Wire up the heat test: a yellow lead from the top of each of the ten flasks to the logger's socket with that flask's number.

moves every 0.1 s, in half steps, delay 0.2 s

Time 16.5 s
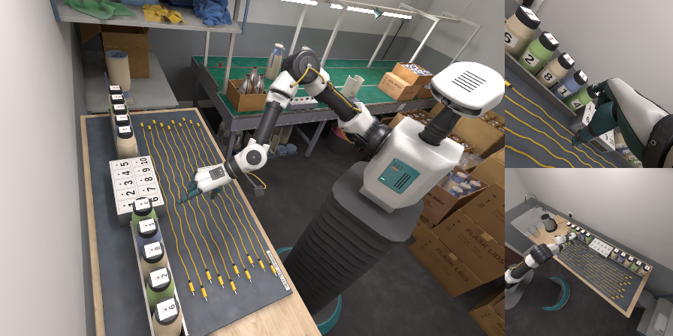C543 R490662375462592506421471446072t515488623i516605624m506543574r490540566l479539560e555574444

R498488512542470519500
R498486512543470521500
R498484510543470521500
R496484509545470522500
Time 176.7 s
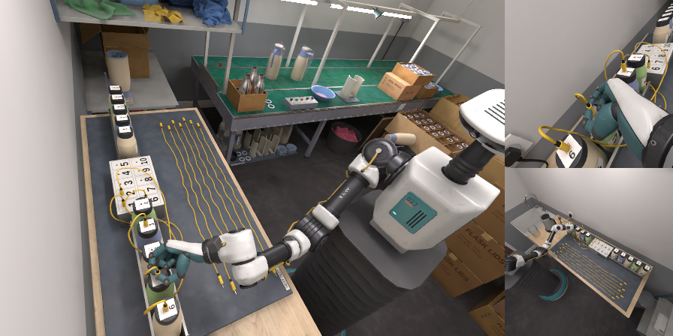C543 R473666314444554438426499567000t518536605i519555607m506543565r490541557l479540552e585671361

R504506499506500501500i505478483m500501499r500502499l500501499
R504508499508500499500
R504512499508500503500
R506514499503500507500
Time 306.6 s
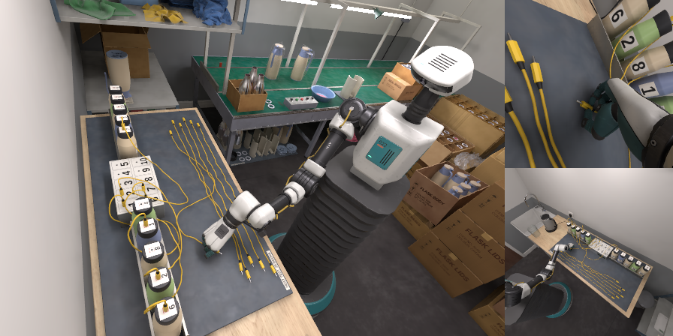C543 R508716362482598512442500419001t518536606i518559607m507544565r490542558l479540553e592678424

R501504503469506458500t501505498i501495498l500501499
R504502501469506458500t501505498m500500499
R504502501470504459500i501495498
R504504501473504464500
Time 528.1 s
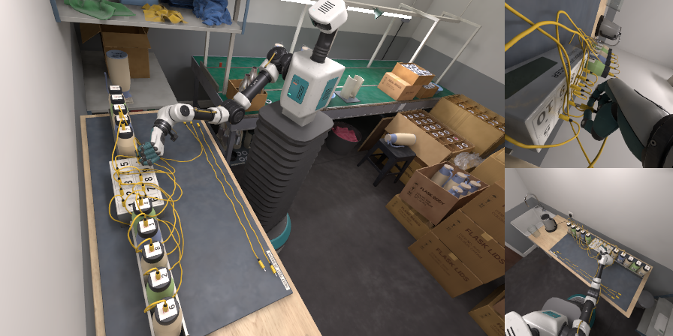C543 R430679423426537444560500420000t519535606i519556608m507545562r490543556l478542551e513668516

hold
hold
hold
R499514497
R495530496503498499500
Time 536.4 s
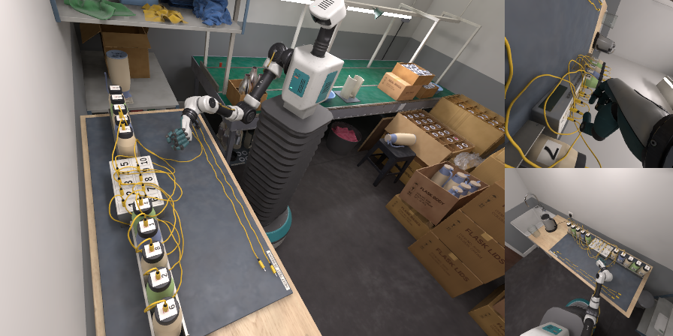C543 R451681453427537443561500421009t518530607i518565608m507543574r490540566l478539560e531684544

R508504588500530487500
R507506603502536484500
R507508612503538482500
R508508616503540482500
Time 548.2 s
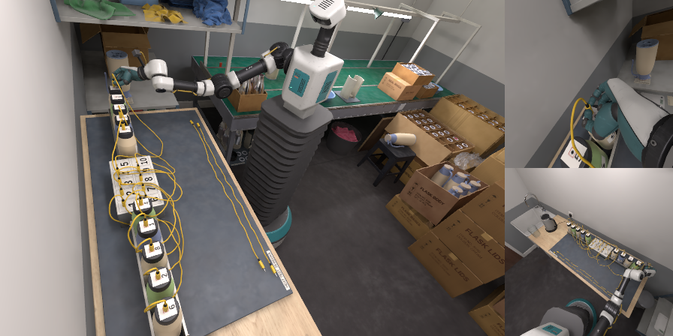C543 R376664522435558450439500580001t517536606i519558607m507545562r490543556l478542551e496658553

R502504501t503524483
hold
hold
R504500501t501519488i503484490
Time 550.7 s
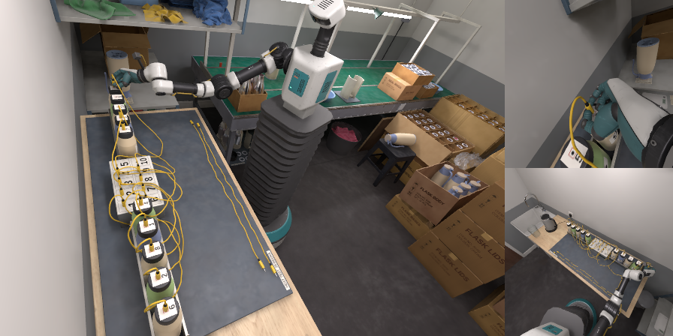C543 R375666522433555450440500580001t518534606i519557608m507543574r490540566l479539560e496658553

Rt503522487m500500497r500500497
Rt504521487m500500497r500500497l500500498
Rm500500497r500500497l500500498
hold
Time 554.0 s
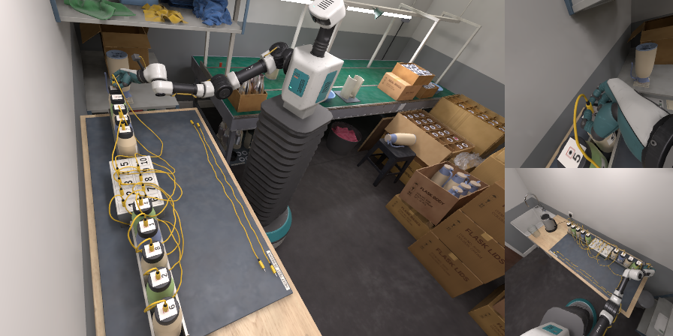C543 R375666522433558453440496580003t519534605i519559608m507545563r490543556l478541551e496658552

R506474500t499500501i499503500m500498507r500498506l500498505
R504474500t499500501m500499508r500499504
Rm500500506r500499503
Rt500499501m500500505r500498503l501500502
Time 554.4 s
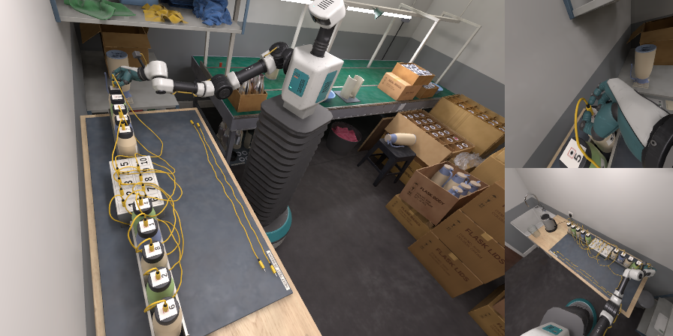C543 R376664522433558453440496580007t519531605i519562607m507544565r490542557l479540552e496658552

Rr500498504
Rl501500502
Rr500500502l500500502
Rt500505500i501495500r500501502l500500503
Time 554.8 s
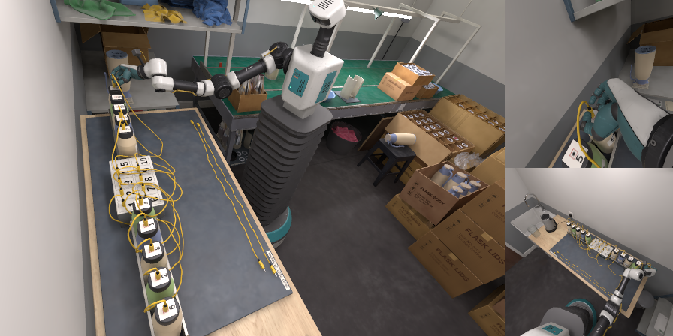C543 R376662522433558453440496580008t518530606i518564608m507543574r490539563l479539556e496657552

hold
hold
Ri500495500
Ri500495500
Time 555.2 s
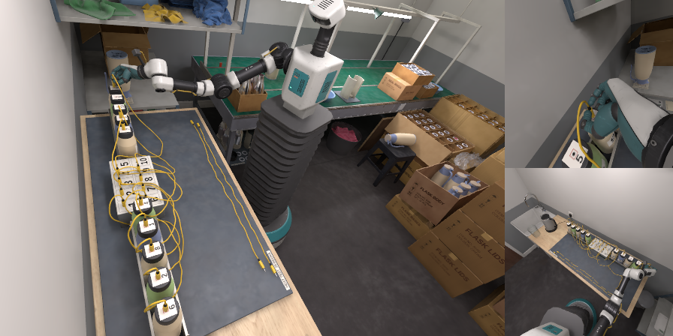C543 R376662522433558453440496580003t518534606i518560608m507543574r490540566l479539559e496657552

Rt500497500i499500500
Rt501502498i501497498m500500499r500500499l500500499
Rt501509494i502492494m500500497r500500497l500500497
Rt501513493i502488493l501500497
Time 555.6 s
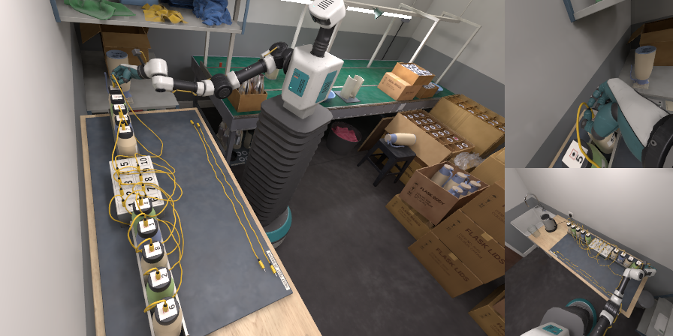C543 R376661523433558453440496580001t518534607i518557608m507543574r490540566l479539560e496657552

Ri502489494m500500497r500500497
R504494501t500508497i499493497m500500497r500500497l501501498
Rt500510495i497492496m500500497l500500498
Rt501510495m500500497r500500497l500500498
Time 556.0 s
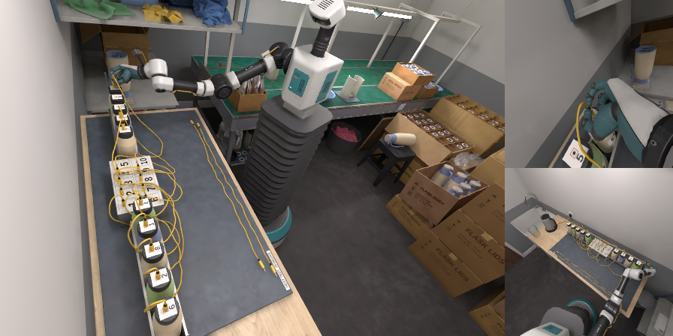C543 R376662522434558453440496580000t518535606i522554607m507543571r490540563l479539557e496657552

Rt501510495i502491495m500500497r500500497l500500498
Rt501512494i502489494m500500497l500501498
Rt502515491i503486491m500500497r500501497l500501498
R504500501t502517490i502485490l500501498
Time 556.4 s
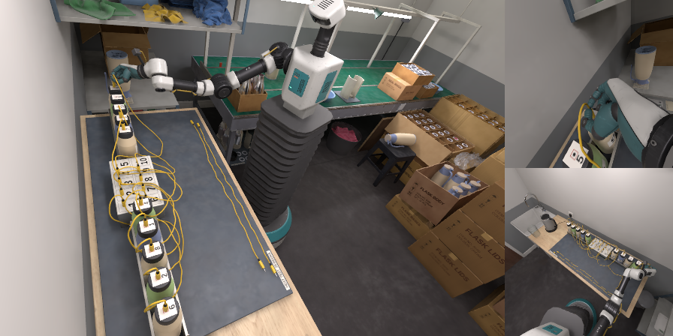C543 R376661522433558453440496580000t518537606i520554607m507543567r490540559l479540554e496657552

R502504501t502518489i502484489m500501498
R504508501r499501499l500501499
R504512500t502518489i503484489m500501499l500501499
R504516500m500501499r500501499
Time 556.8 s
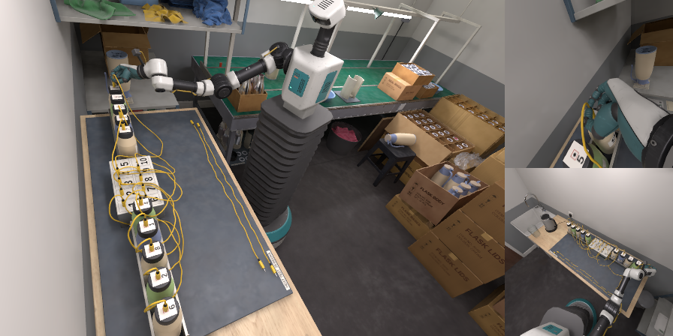C543 R376661522433558453440496580000t518538605i519553607m507544564r490541557l478541552e496657552

R504518500
R504522501
R502524501t502517490r499502499
R504524501
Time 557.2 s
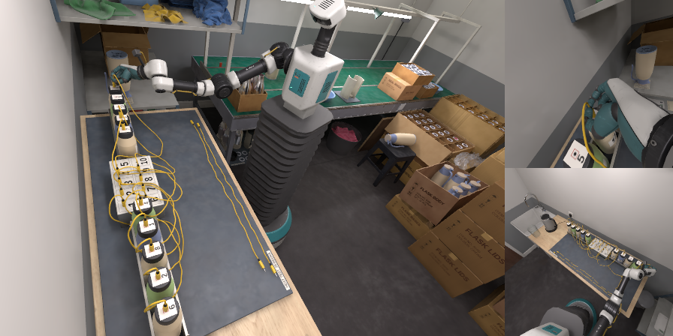C543 R376661522433557453440496580000t518539604i520553607m507545563r490542556l478542551e496657552

R504526500
R504526501
R506528502
R504528501
hold
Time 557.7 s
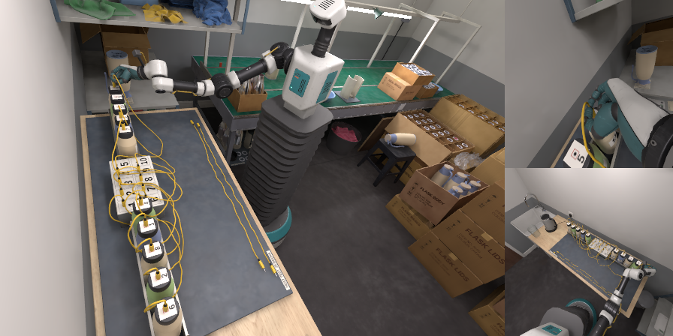C543 R376662522433557453440495580000t519539604i520553606m507545563r489543556l478542551e495657552

R504530501
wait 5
R502530501
R500530500
hold
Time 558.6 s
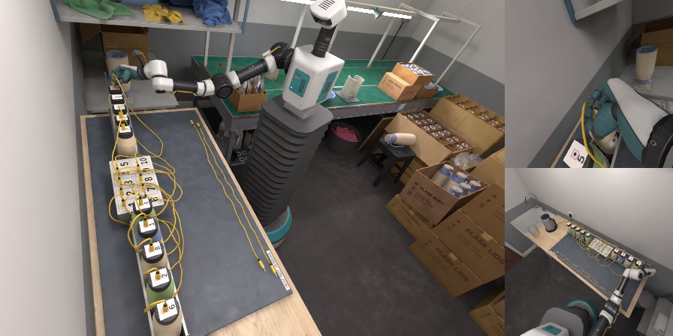C543 R375662522433557453440495580000t519539604i520553606m507545563r489543556l478542551e495657552

R501528498
hold
R501530498
hold
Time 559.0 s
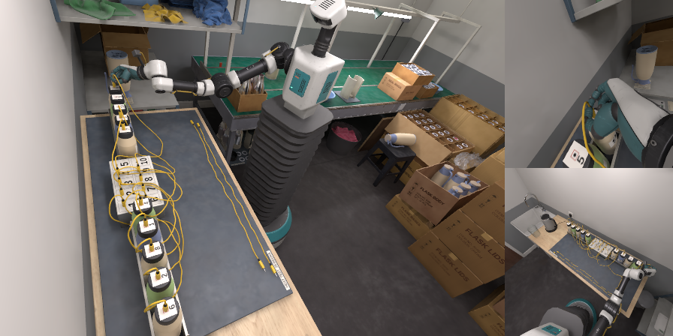C543 R375662522433557453440495580000t519539604i520553606m507545563r489543556l478542551e495656552

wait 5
R501528496
hold
R502528494
hold
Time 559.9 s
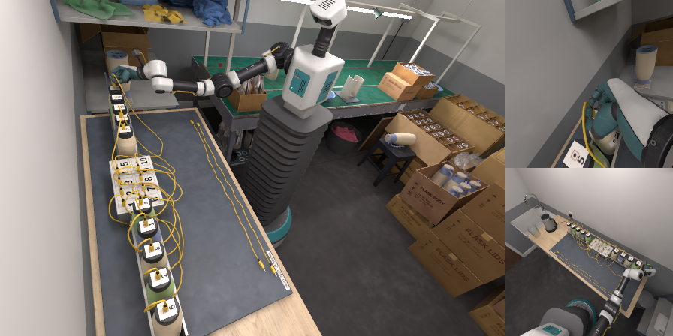C543 R375662522433557453440495580000t519539603i520553605m507545563r489543556l478542551e495656552

R502528494
R502528494
R502528494
hold
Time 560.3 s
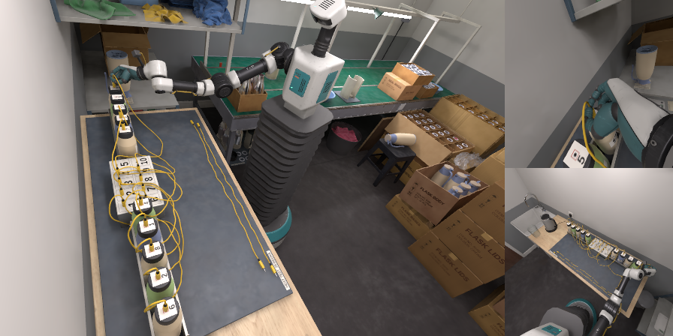C543 R375662522433557453440495580000t519539603i520553605m507545563r489543556l478542551e495656551

hold
hold
hold
hold
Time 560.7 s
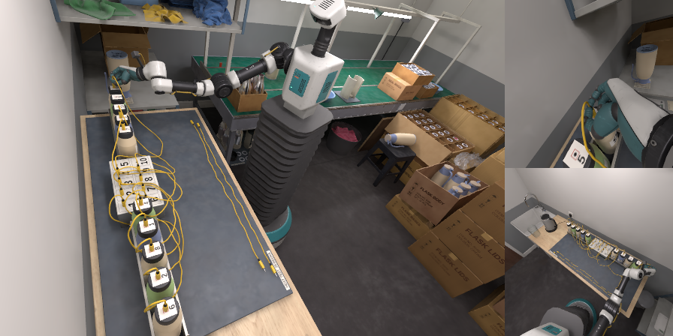C543 R375663521433557453440496580000t519539604i520553606m507545563r489543556l478542551e495656551

hold
R503512497
R503502497
R504496495
R503490497
R505490498
hold
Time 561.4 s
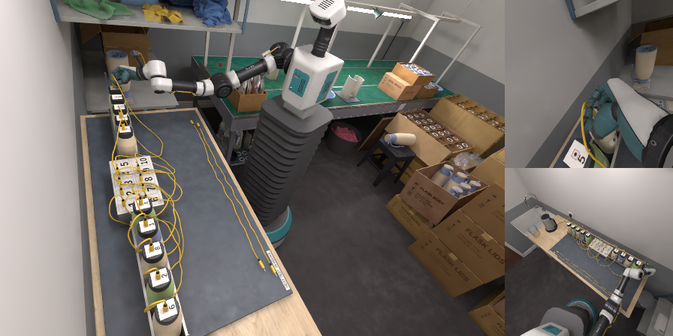C543 R375663521433558453440496580000t519539604i520553606m507545563r489543556l478542551e495656551

Rt501513493i502487492
Rt501508496i502491495m500500499l500500499
Rt501507497i501492496
Rt501505498i502494497m500500501l500500501
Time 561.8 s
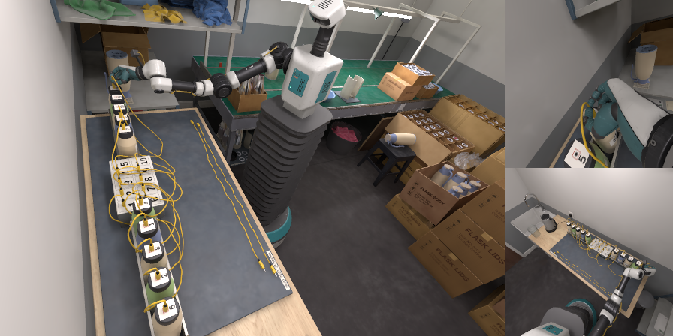C543 R375662521434558453440496580000t518539605i519553607m507545563r489543555l478542551e495656551

Rt501500500i500500499m500499505r500499502l500500503
R503496497t500494502i499508500m499498510r501496506l501497507
Rt500491502i498510500m499500508r501497509l501498505
Rt499491501i498509500m500500506
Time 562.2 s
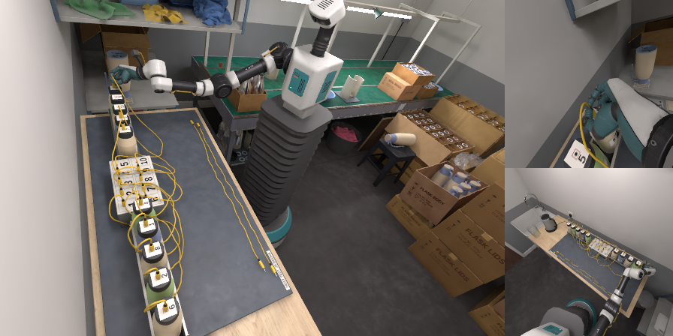C543 R375662521433558453440496580000t518538605i519555608m507544565r489543557l477542552e495656551

Rt500496500i499504500m500500503l501500502
Rm500500502r500500502
Rm500500502l500500502
Rl500500502
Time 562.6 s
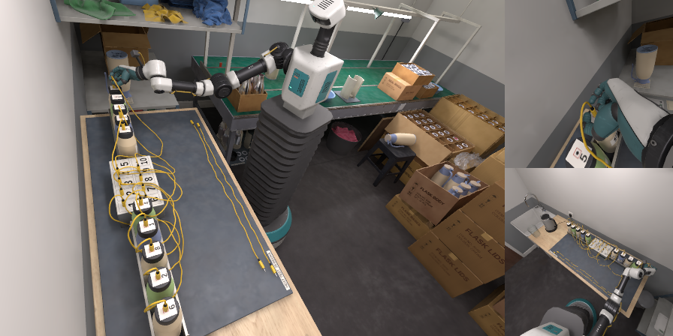C543 R375662521433558453440496580010t517529607i518565608m506544573r490540565l479540557e495656551

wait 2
R506496502
R512490507
R522480515
R538466525
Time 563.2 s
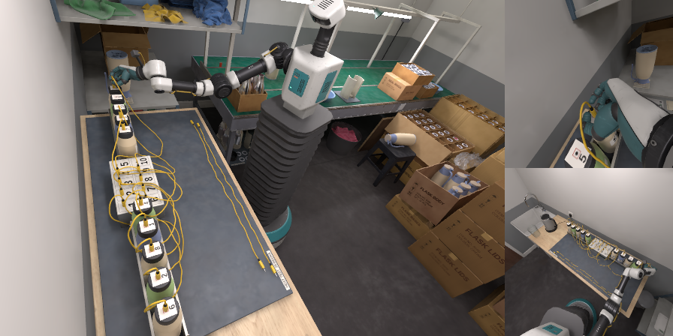C543 R375662521433558453440496580010t518530607i518565608m506544574r490540566l479540559e495656551

R551454534
R556450538
R555450535
R546458530
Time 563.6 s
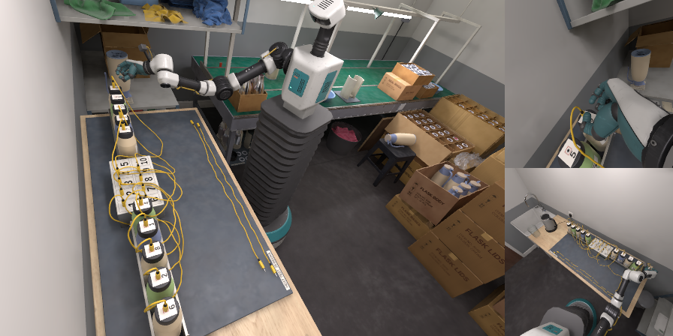C543 R381657526433558453440496580010t518530607i518565608m506544574r490540566l479540559e497662557

R537466522
R523478513
R513488505
R506494502
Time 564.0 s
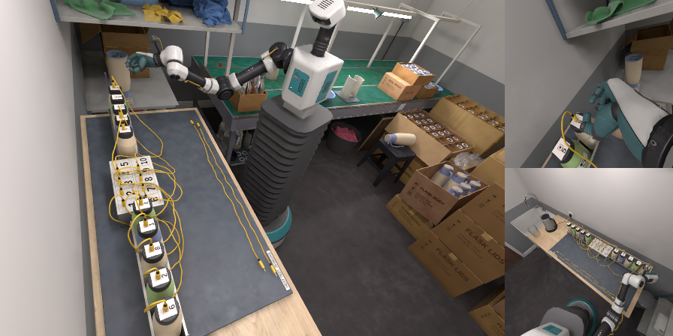C543 R391648532433558453440496580010t518530607i518565608m506544574r490540566l479540559e499666565

hold
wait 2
B501503500
B502509500
B504515500
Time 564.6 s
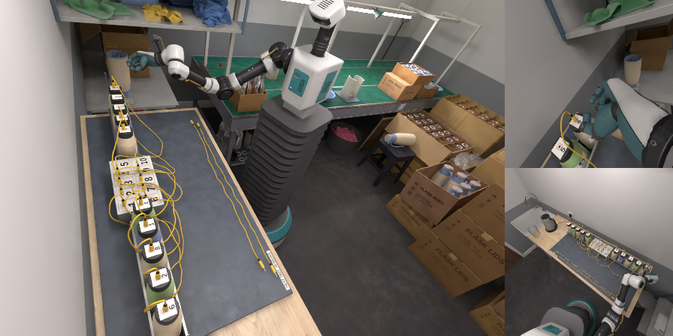C543 R392648533433558453440496580010t518530607i518565608m506544574r490540566l479540559e499666566

B507521500
B509527500
B510533500
B512539500
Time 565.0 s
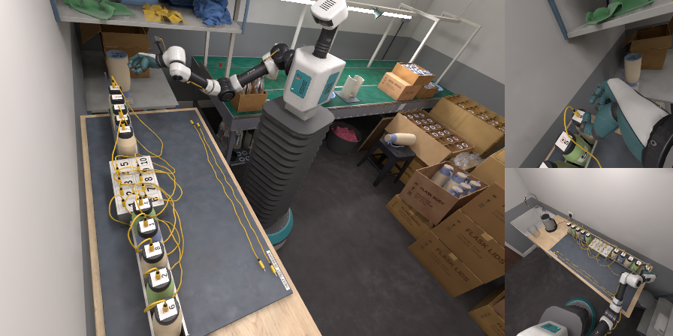C543 R395648528433558453440496580010t518530607i518565608m506544574r490540566l479540559e502666560

B513544500
B515548499
B516552499
B517556500
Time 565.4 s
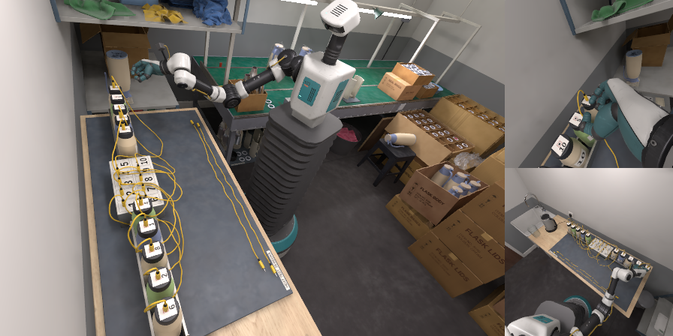C543 R403648512433558453440496580010t518530607i518565608m506544574r490540566l479540559e510666545

B518560500
B519562500
B520566500
B521568500
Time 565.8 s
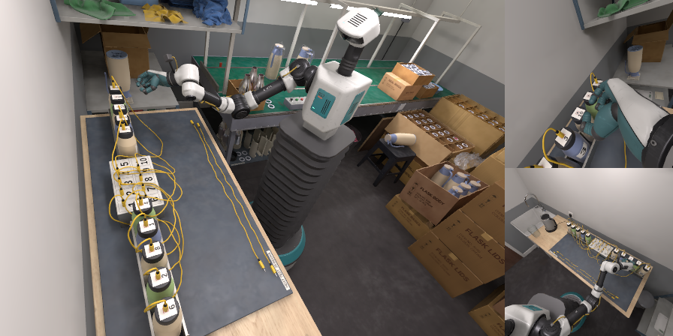C543 R413648493433558453440496580010t518530607i518565608m506544574r490540566l479540559e522666523

B521568499
B521568499
B521569500
B521570500
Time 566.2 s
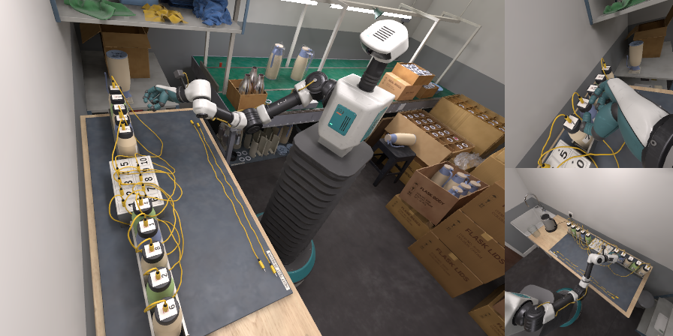C543 R428648467433558453440496580010t518530607i518565608m506544574r490540566l479540559e537666496

B520568500
B520567500
B520563500
B519561500
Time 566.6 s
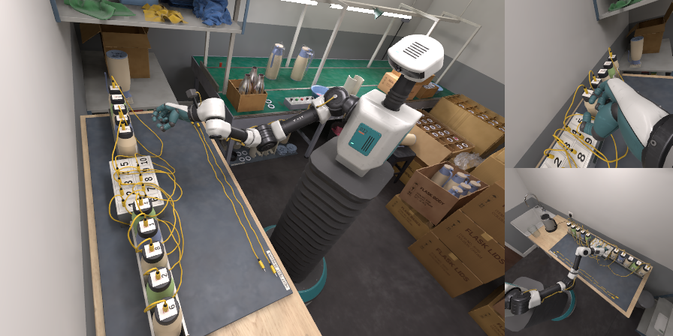C543 R445648436433558454441496580010t518530607i518565608m506544574r490540566l479540559e552666468

B518559499
B517555499
B516552500
B514547500
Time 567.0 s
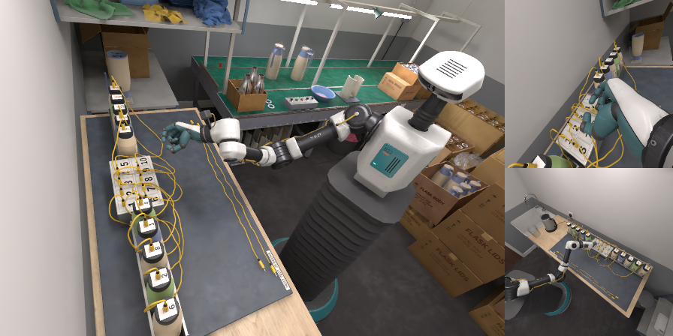C543 R457648413433558454441496580010t518530607i518565608m506544574r490540566l479540559e565666444

B512542500
B511537500
B509531500
B508525500
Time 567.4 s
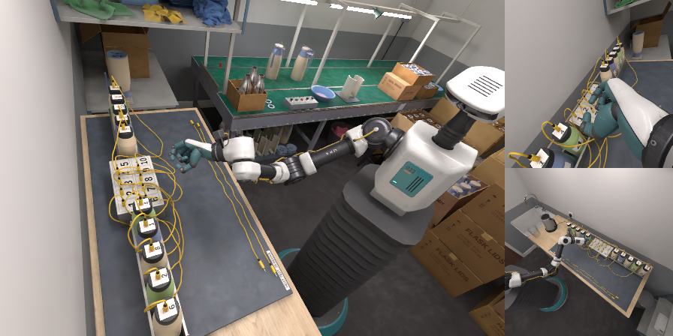C543 R469648391433558454441496580010t518530607i518565608m506544574r490540566l479540559e576666424

B506519500
B504514500
B502508500
hold
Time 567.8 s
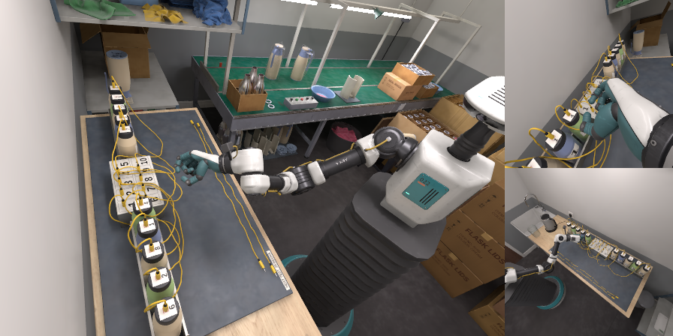C543 R475648380433558454441496580010t518530607i518565608m506544574r490540566l479540559e581666414

hold
hold
hold
hold
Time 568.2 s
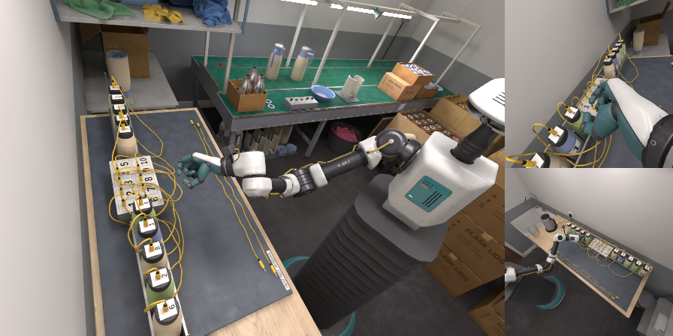C543 R475648379433558454441496580010t518530607i518565608m506544574r490540566l479540559e582666412

R522504491503494499500
R542514490504486500500
R564528487509474499500
R582538481512464496500
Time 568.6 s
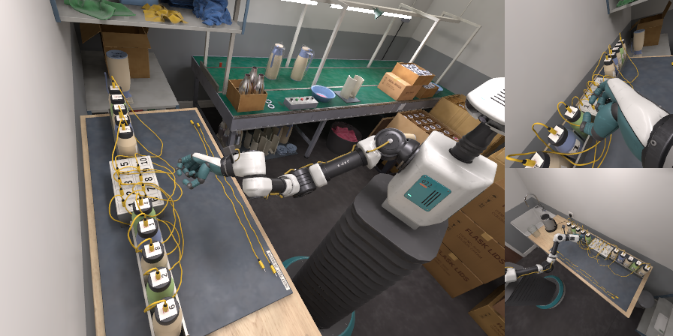C543 R477648378434559453439496580010t518530607i518565608m506544574r490540566l479540559e583667412

R597546474515458495500
R605548470515454495500
R607552469515452493500
R608554467517450494500
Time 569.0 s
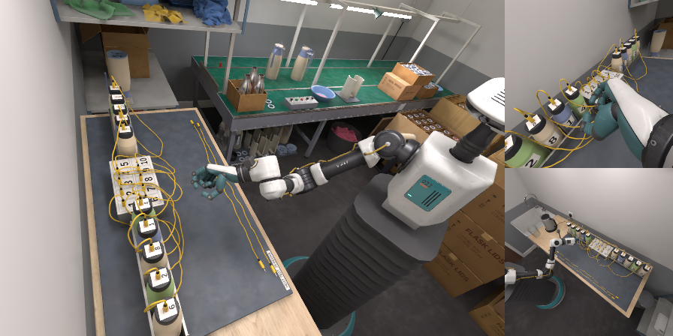C543 R493657374447564444423492563010t518530607i518565608m506544574r490540566l479540559e591675424

R608552467517450494500
R608552467515450493500
R608554467515450493500
R609554465517450494500
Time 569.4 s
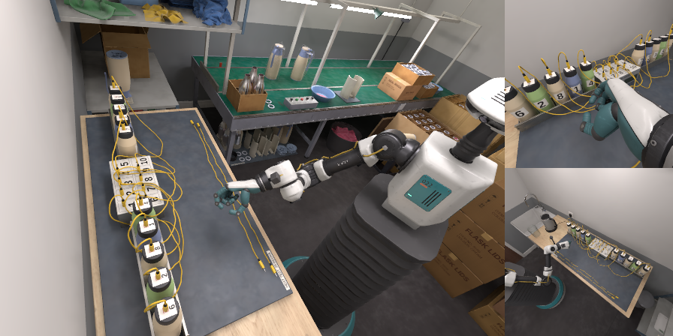C543 R512667369467572439408489537010t518530607i518565608m506544574r490540566l479540559e600681438

R609554465517450494500
R605556464517450494500
R600562464515450493500
R592566464515452493500
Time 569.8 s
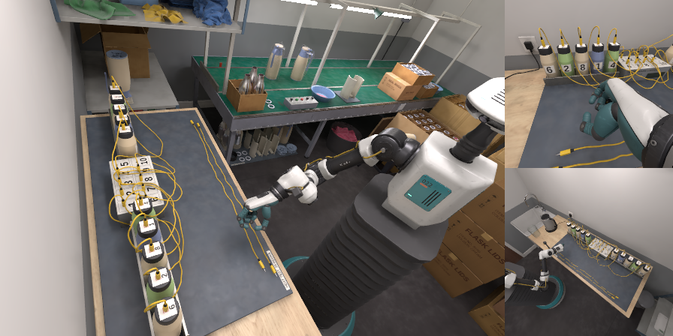C543 R538680361495581441400492497010t518530607i518565608m506544574r490540566l479540559e610685444

R563568468513460494500
R533570474510468497500
R506558483507482498500
R493540489
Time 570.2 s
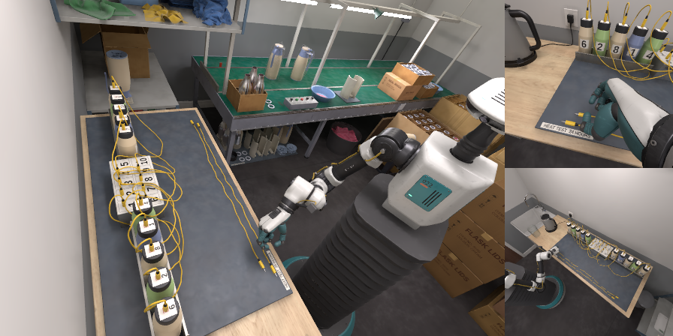C543 R556692356514586451405497468010t518530607i518565608m506544574r490540566l479540559e622691439

R494518493500498500500
hold
hold
R501496498
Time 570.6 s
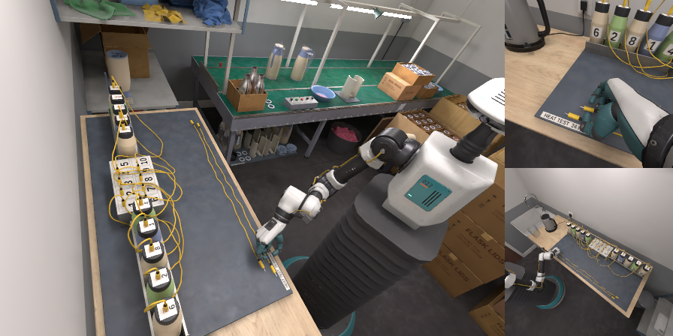C543 R557704353521588456410500457010t518530607i518565608m506544574r490540566l479540559e624692436

hold
hold
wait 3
R501498496
hold
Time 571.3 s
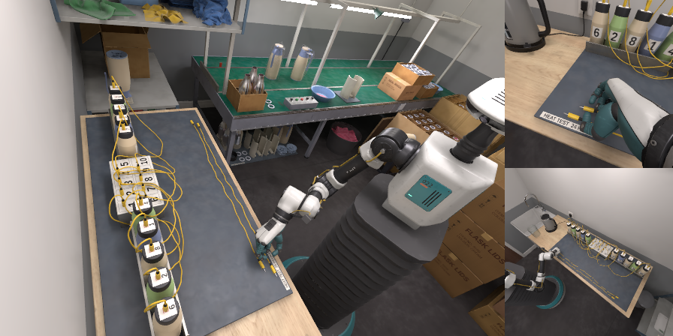C543 R557704353521587456410500457010t518530607i518565608m506544574r490540566l479540559e624692437

hold
hold
R491512495500498500500
R482528491500494500500
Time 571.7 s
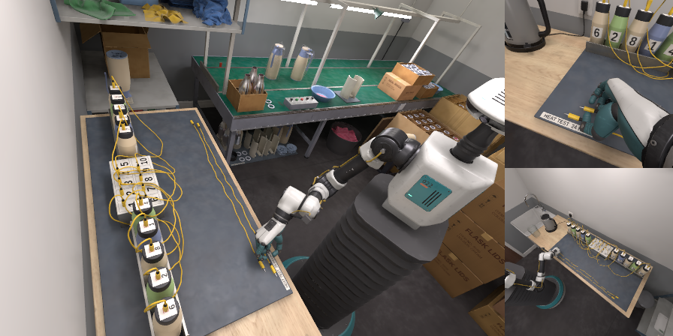C543 R557704352521587456410500457010t518530607i518565608m506544574r490540566l479540559e624692436

R477540487500492500500
R479544488500492500500
R488540491
R499530497
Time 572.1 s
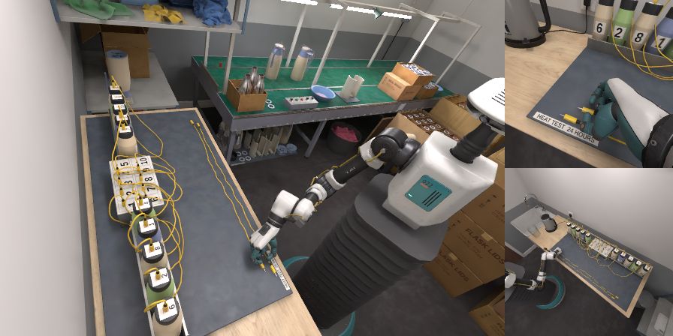C543 R553710351523587457412500453010t518530607i518565608m506544574r490540566l479540559e622692435

R504520500
R504516501
R506518502
R506524502
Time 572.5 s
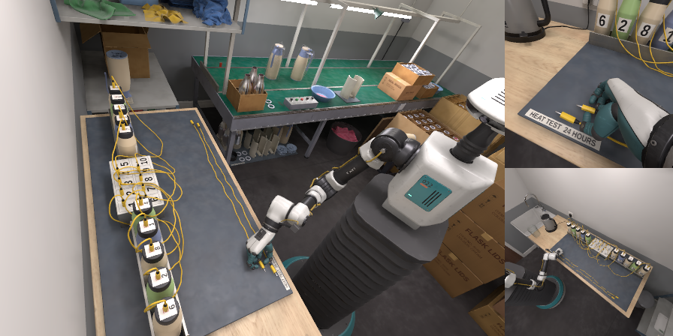C543 R552716350523587457412500452009t518530606i518565608m506544574r490540566l479540559e623692434

hold
R504524501503500497500t498499501
hold
hold
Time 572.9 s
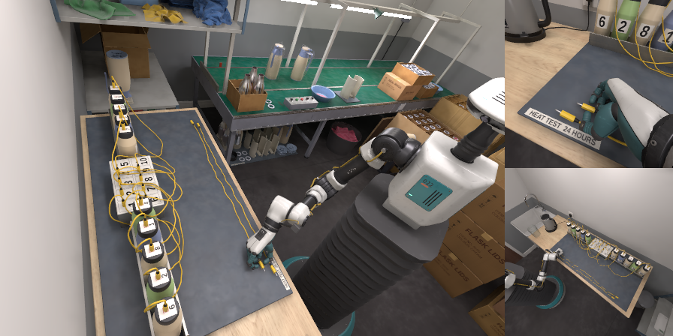C543 R553716350522587457413498451009t519531605i518565607m506544574r490540566l479540559e623692434

Rt499503500i500497500m500500498r500500499l500500499
Rt499507498i501494498m500500497r500500497l500500497
Rt499509498i501492498m500500497l501500497
R506520500m500500497r500500497
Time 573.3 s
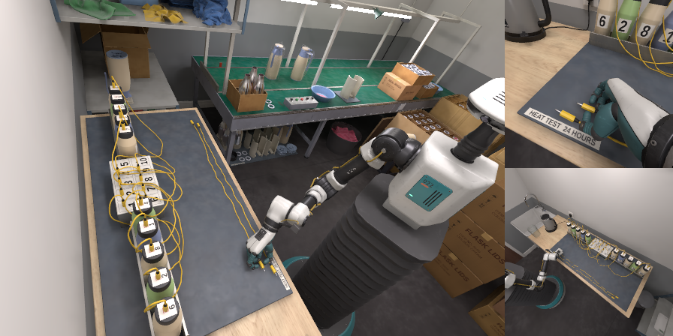C543 R552716350523587457413499451008t519531605i518564606m506544573r490540565l479540559e623692434

Rt498504500i500498501m500500497r500500497l501501498
R504518500t498498502i499503503m500500497l500500498
Rt498496503i499504503m500500497r500501497l500500498
Rt498497503m500500499r499501500l499500500
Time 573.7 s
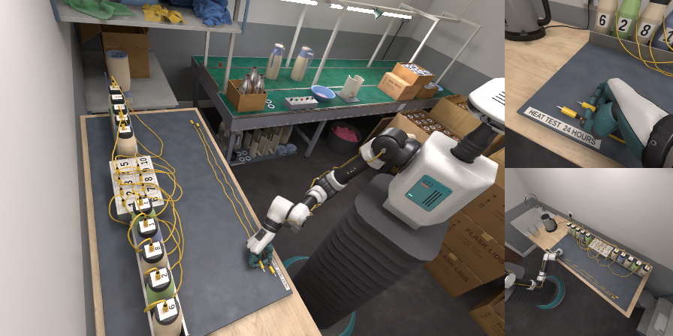C543 R553717351523588457413499451000t520536603i519559604m506544570r490540562l479540556e623692434

Rm500500502r499501502l500500502
Rm500500504r500500503
hold
Ri499503503m500500503r500500502l501499502
